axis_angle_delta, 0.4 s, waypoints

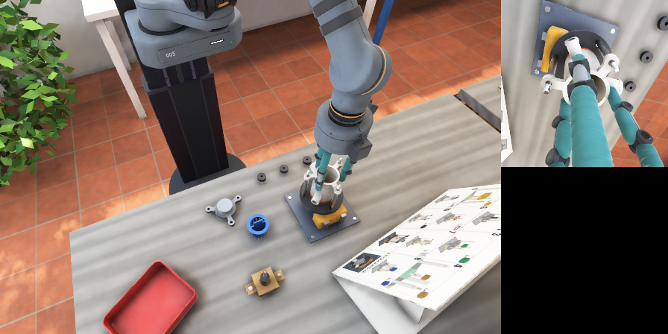R 590 212 985, 0 -1 -100, -50 -87 0, 56. Base. Camera 894 -88 1581, -55 20 -81, 39 92 -4

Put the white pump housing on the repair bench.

position: 0.1 -0.8 11.9; rotation: 0.33 -0.94 0.13 0.1; gripper: 4.7
base: 0.0 0.0 0.0
